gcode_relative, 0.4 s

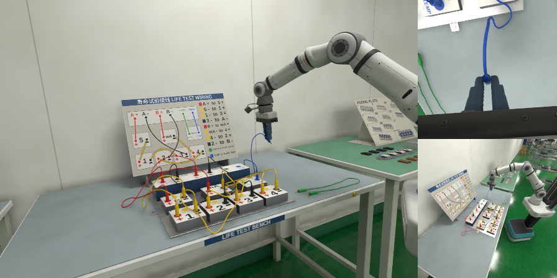R 671 -203 197, -5 -7 -100, 82 -57 -1, 11. Base. Camera 225 874 421, 58 -79 -19, -81 -58 -7

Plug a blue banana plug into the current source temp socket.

G91 G1 X64.0 Y56.1 Z-3.8 A18.4 B-12.5 C1.7 S0.3
